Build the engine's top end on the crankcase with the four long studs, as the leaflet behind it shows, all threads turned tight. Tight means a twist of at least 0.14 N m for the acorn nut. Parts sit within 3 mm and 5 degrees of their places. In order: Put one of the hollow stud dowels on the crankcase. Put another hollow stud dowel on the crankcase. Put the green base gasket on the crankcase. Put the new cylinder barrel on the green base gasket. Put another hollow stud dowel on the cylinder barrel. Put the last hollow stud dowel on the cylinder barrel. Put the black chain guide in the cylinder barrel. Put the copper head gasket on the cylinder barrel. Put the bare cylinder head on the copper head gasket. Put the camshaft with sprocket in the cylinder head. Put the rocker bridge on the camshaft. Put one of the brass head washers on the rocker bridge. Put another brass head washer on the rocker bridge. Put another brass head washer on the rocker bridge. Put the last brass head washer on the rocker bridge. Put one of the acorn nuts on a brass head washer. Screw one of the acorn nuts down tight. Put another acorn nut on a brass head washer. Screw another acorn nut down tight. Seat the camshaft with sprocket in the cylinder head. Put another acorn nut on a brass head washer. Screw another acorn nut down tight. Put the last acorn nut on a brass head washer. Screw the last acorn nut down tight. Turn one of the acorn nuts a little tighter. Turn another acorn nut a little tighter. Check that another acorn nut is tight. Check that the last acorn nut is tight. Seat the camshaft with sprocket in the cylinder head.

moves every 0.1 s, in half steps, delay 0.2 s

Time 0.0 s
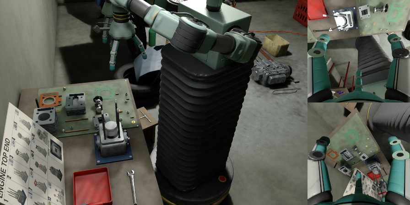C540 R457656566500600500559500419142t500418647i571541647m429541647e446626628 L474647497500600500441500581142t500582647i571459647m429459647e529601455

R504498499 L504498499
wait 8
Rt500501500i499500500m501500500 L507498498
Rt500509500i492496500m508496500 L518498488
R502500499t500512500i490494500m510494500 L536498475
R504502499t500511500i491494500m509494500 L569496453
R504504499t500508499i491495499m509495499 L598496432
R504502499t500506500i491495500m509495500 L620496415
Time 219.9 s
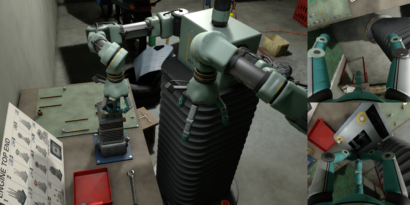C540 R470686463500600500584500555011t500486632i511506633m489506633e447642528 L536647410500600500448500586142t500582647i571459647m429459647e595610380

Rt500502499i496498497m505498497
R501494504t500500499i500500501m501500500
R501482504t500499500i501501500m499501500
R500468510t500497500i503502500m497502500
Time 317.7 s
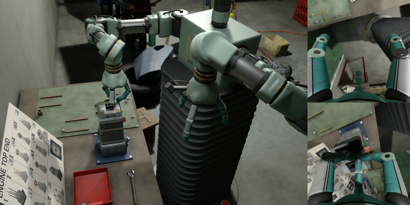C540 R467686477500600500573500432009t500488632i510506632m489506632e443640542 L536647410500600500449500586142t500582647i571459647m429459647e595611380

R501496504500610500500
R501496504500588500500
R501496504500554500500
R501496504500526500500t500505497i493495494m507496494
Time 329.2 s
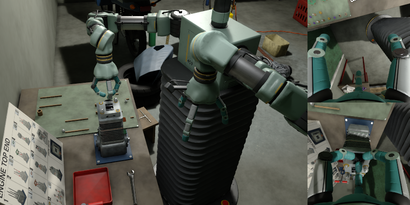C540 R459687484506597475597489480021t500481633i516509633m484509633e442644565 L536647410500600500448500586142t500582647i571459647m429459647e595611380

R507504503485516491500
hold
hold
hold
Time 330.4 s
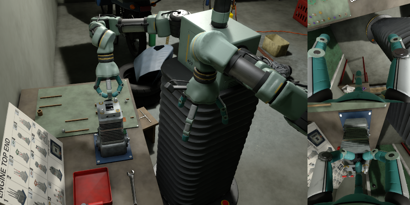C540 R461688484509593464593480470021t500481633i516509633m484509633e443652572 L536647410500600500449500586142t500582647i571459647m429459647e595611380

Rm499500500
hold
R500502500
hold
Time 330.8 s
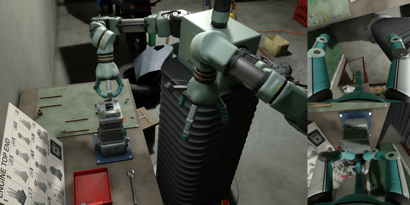C540 R460688484509593464593480470021t500481633i516509633m485509632e443652573 L536647410500600500449500586142t500582647i571459647m429459647e595611380

hold
R502502502m498500502
hold
R502498502m497500502
hold
Rm497499503
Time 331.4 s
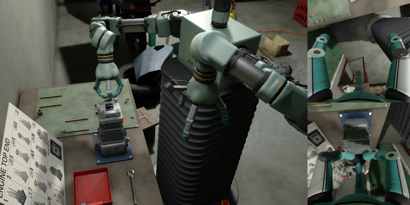C540 R460689484509593464593480470021t500481633i516509633m485510631e443652573 L536647410500600500449500586142t500582647i571459647m429459647e595611380

hold
hold
hold
R500500500m497500502
hold
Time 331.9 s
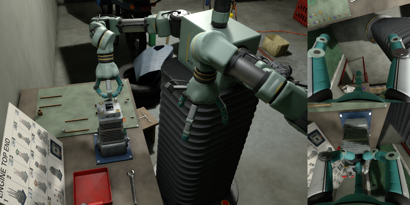C540 R460688484509593464593480470021t500481633i516509633m484509632e443652573 L536647410500600500449500586142t500582647i571459647m429459647e595611380

R498500500
hold
R496500499
R496498499
Rm496499502
R498500500
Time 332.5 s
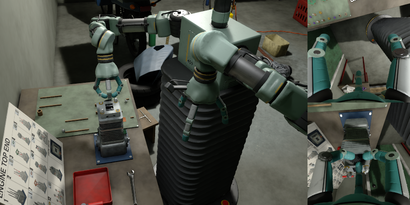C540 R460688484509593464593480470021t500481633i516509633m485510632e443652572 L536647410500600500449500586142t500582647i571459647m429459647e594611380

hold
hold
Rm496501503
hold
hold
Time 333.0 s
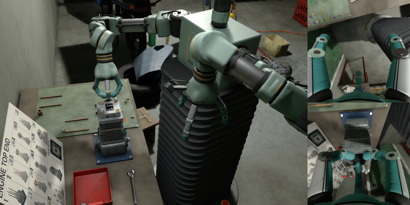C540 R459688484509593464593480470021t500481633i516509633m484508632e443652572 L536646410500600500449500586142t500582647i571459647m429459647e594611380

R499490504500496502500t500492500i507504500m488506502
R499484508499490506500t500486502i513507502m480511503
R499482508498478512500
R500486508497464518500m494504500
R500492508496456522500t500497500i503502500m502500499
R500494508496452524500m505499499
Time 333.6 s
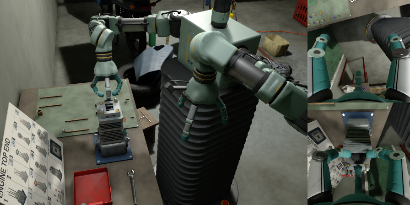C540 R459687485508593464595483476048t500470634i526515634m469517635e443650573 L535647410500600500449500586142t500582647i571459647m429459647e595611380

R499494506496452524500
R499496504496452524500
R500498502496452524500
R502498500496452524500
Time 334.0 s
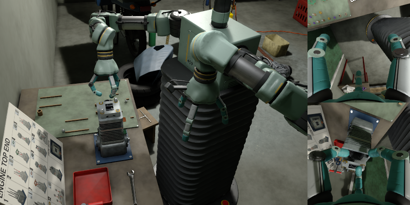C540 R459686486505593463600496505051t500467634i529516634m471517634e443647575 L536646410500600500449500586142t500582647i571459647m429459647e595611380

R502500498497452524500
R502500498497452524500
R502502498497452526500
R502502498497454524500
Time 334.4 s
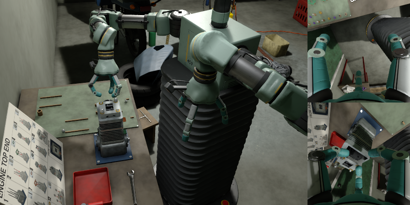C540 R458686486503593462593511535051t500467634i529517634m471517634e443645575 L536647410500600500448500586142t500582647i571459647m429459647e595611380

R502508498498464520500
R501512496499474514500
R501516496500484508500
R501516496
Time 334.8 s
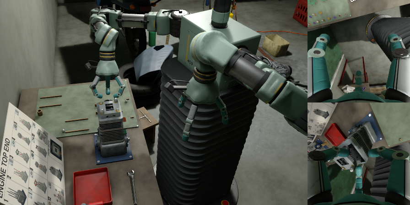C540 R458687485500592461577525559051t500467634i529517634m471517634e443644575 L536647410500600500449500586142t500582647i571459647m429459647e595611380

R502510498
hold
hold
hold
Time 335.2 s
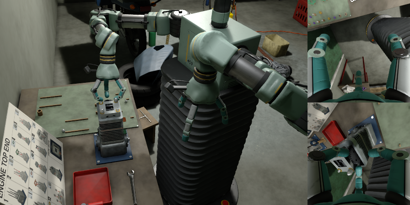C540 R458690484499592462572527564051t500467634i529517634m471517634e443645574 L536647410500600500449500586142t500582647i571459647m429459647e595611380

hold
R500500500
R500504500
R500508500
R502508500
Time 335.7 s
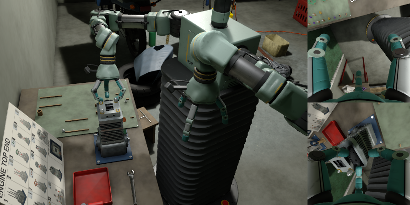C540 R458690484499592462572527564051t500467634i529517634m471517634e443645574 L536647410500600500449500586142t500582647i571459647m429459647e595611380

R502506500
R502504502
R500504502
R500504502
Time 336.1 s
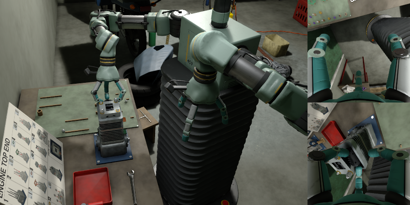C540 R458692483499592462572527564051t500467634i529517634m471517634e443646574 L536647410500600500449500586142t500582647i571459647m429459647e595611380

hold
R502502502
hold
R502500502501500496500
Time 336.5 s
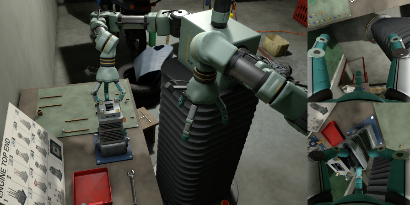C540 R458693483499592462572527564051t500467634i529517634m471517634e443647574 L536647410500600500449500586142t500582647i571459647m429459647e595611380

R502498502501500494500
R500498502502500490500
R500498502502500488500t500501500
R500498500503500486500
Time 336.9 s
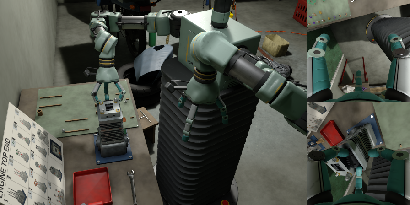C540 R458693484501593462572525564051t500466634i529517634m471517634e443647574 L536647410500600500449500586142t500582647i571459647m429459647e595611380

R500498500502500488500
R502498502502500488500
R502498502
R502498502
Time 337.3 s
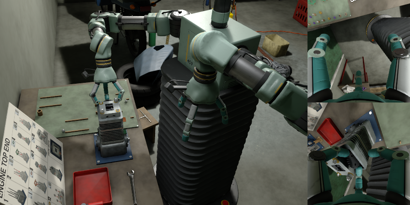C540 R458693483509593464574518565051t500467634i529517634m471517634e443648574 L536647410500600500449500586142t500582647i571459647m429459647e595611380

R502498502500500498500
hold
hold
hold
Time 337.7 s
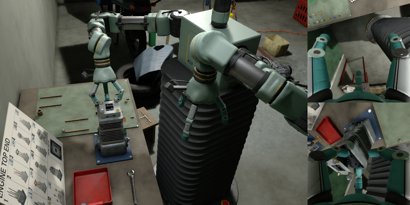C540 R458693483512593464575516565051t500467634i529517634m471517634e443648574 L536647410500600500449500586142t500582647i571459647m429459647e595611380

hold
hold
hold
hold
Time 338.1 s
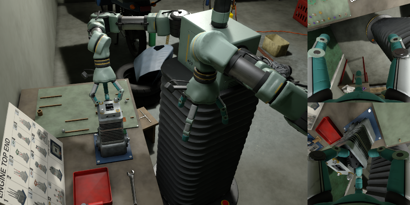C540 R458693484512593464575516565051t500467634i529517634m471517634e443648574 L536647410500600500449500586142t500582647i571459647m429459647e595611380

hold
hold
hold
hold
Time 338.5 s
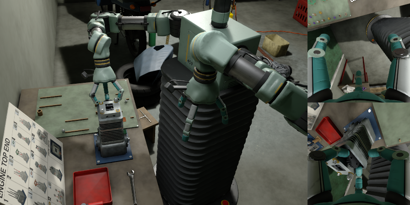C540 R458693484512593464575516565051t500467634i529517634m471517634e443648574 L536647410500600500449500586142t500582647i571459647m429459647e595611380

hold
hold
hold
hold
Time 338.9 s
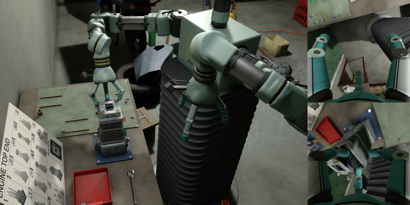C540 R458693484512593464575516565051t500467634i529517634m471517634e443648574 L536647410500600500449500586142t500582647i571459647m429459647e595611380

hold
hold
hold
hold
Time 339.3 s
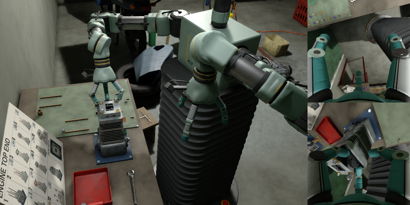C540 R458693484512593464575516565051t500467634i529517634m471517634e443648574 L536647410500600500449500586142t500582647i571459647m429459647e595611380

hold
hold
hold
hold
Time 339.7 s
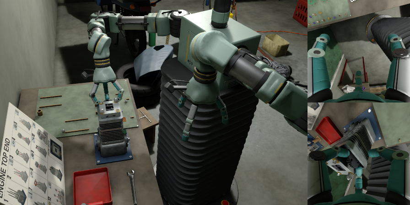C540 R458693484512593464575516565051t500467634i529517634m471517634e443648574 L536647410500600500449500586142t500582647i571459647m429459647e595611380

hold
hold
hold
hold
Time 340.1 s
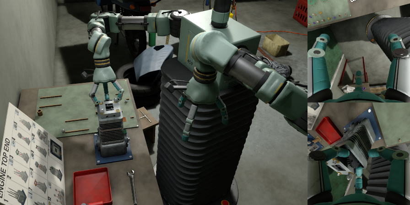C540 R458693484512593464575516565051t500467634i529517634m471517634e443648574 L536647410500600500449500586142t500582647i571459647m429459647e595611380

hold
hold
hold
hold
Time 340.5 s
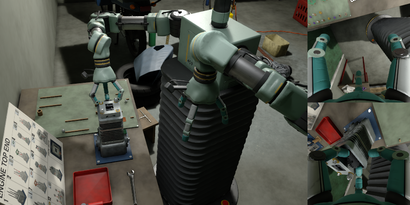C540 R458693484512593464575516565051t500467634i529517634m471517634e443648574 L536647410500600500449500586142t500582647i571459647m429459647e595611380

hold
hold
hold
hold
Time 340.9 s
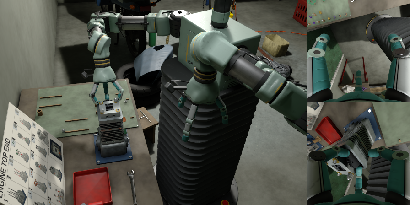C540 R458693484512593464575516565051t500467634i529517634m471517634e443648574 L536647410500600500449500586142t500582647i571459647m429459647e595611380

hold
hold
hold
hold
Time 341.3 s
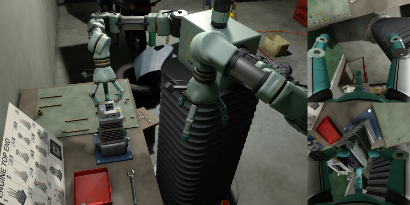C540 R458693484512593464575516565051t500467634i529517634m471517634e443648574 L536647410500600500449500586142t500582647i571459647m429459647e595611380

hold
hold
hold
hold
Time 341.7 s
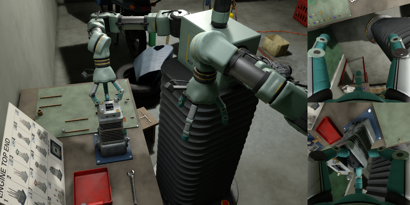C540 R458693484512593464575516565051t500467634i529517634m471517634e443648574 L536647410500600500449500586142t500582647i571459647m429459647e595611380

hold
hold
hold
hold
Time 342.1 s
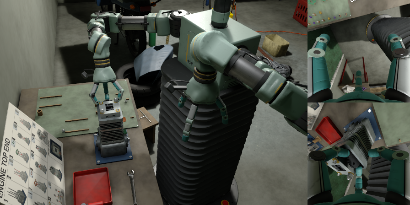C540 R458693484512593464575516565051t500467634i529517634m471517634e443648574 L536647410500600500449500586142t500582647i571459647m429459647e595611380

hold
hold
hold
hold
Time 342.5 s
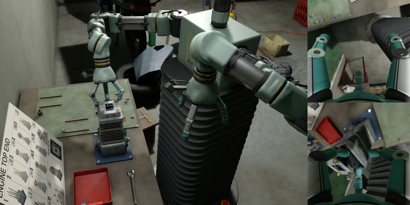C540 R458693484512593464575516565051t500467634i529517634m471517634e443648574 L536647410500600500449500586142t500582647i571459647m429459647e595611380

hold
hold
hold
hold
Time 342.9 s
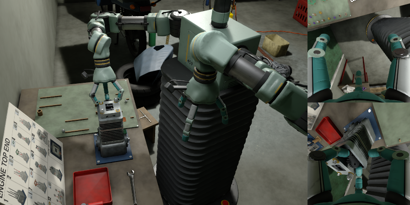C540 R458693484512593464575516565051t500467634i529517634m471517634e443648574 L536647410500600500449500586142t500582647i571459647m429459647e595611380

hold
hold
hold
hold
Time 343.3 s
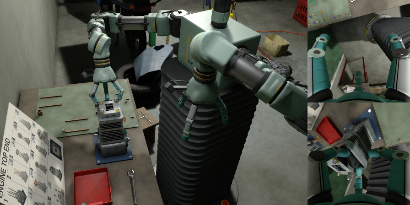C540 R458693484512593464575516565051t500467634i529517634m471517634e443648574 L536647410500600500449500586142t500582647i571459647m429459647e595611380

hold
hold
hold
hold
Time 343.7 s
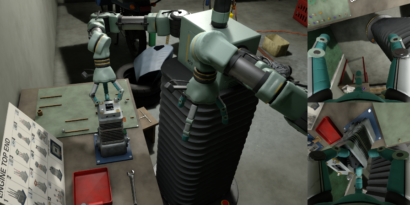C540 R458693484512593464575516565051t500467634i529517634m471517634e443648574 L536647410500600500449500586142t500582647i571459647m429459647e595611380

hold
hold
hold
hold
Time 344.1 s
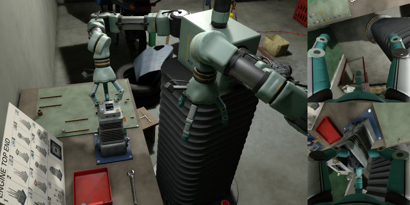C540 R458693484512593464575516565051t500467634i529517634m471517634e443648574 L536647410500600500449500586142t500582647i571459647m429459647e595611380

hold
hold
hold
hold
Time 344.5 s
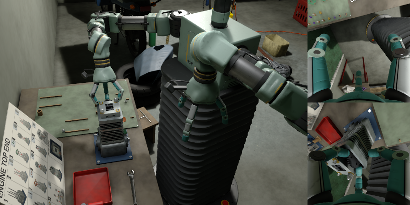C540 R458693484512593464575516565051t500467634i529517634m471517634e443648574 L536647410500600500449500586142t500582647i571459647m429459647e595611380

hold
hold
hold
hold
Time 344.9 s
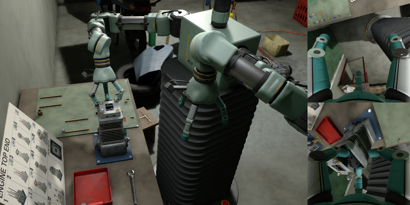C540 R458693484512593464575516565051t500467634i529517634m471517634e443648574 L536647410500600500449500586142t500582647i571459647m429459647e595611380

hold
hold
hold
hold
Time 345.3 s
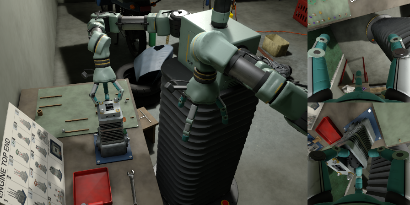C540 R458693484512593464575516565051t500467634i529517634m471517634e443648574 L536647410500600500449500586142t500582647i571459647m429459647e595611380

hold
hold
hold
hold
